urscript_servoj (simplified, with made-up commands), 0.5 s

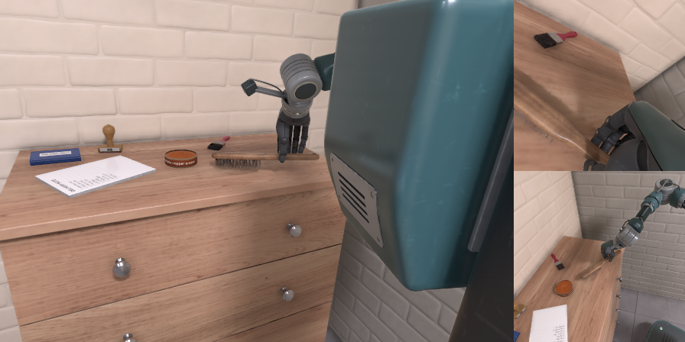R joints 100 17 -105 108 58 -85 107, 527 52 56, 1 0 -100, 98 -21 1, 14, tips 17 32 124, 21 61 126, 4 60 125, -12 59 121, -27 56 109. Torso joints 725. Camera -243 255 310, 92 -17 -35, -16 -99 6
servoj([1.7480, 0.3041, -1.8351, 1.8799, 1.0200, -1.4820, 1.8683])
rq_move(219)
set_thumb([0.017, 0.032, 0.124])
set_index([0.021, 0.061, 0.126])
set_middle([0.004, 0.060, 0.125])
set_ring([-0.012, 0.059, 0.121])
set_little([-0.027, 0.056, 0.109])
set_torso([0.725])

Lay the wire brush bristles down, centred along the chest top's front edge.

servoj([1.7781, 0.3094, -1.8189, 1.8823, 1.0537, -1.4882, 1.8520])
rq_move(254)
set_thumb([0.016, 0.061, 0.112])
set_index([0.020, 0.041, 0.118])
set_middle([0.004, 0.052, 0.121])
set_ring([-0.013, 0.057, 0.120])
